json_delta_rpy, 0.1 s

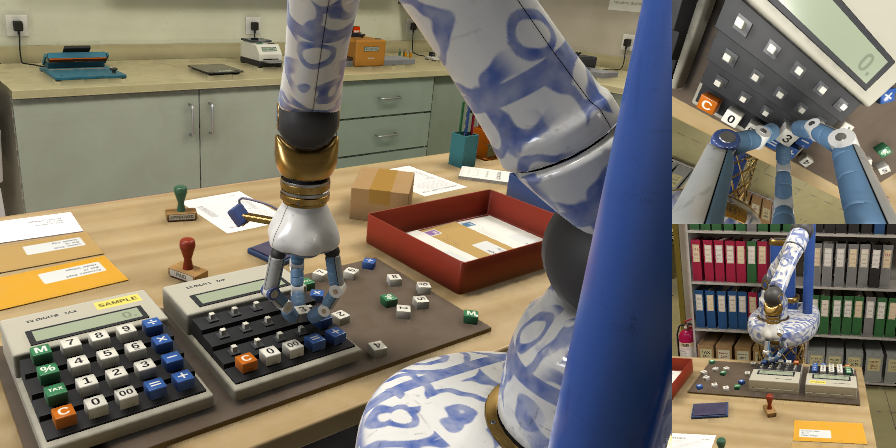R 428 84 75, 0 -1 -100, 19 -98 1, 17, tips 0 -14 145, 17 9 146, -15 8 146. Base. Camera -241 437 487, 80 -48 -36, -49 -87 6

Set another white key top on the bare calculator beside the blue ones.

{"arm": {"position": {"x": 0.0, "y": 0.0, "z": -1.0}, "grip": 0.01}}
